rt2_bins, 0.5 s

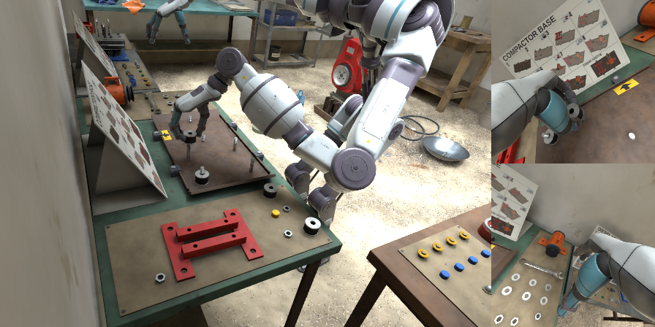R 626 -466 258, 0 0 -100, 99 -15 0, 119, tips 21 -14 152, 30 130 154, 6 130 155. L 698 25 102, 1 0 -100, -100 0 -1, 33, tips 21 -31 153, 33 -83 154, 9 -85 154. Base. Camera 979 856 608, -42 -70 -57, -89 44 12

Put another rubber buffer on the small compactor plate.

0 128 128 128 128 128 128 0 128 128 128 128 128 128 128 128 128 129 144 129 128 128 128 216 128 128 128 128 128 128 128 128 128 128 128 128
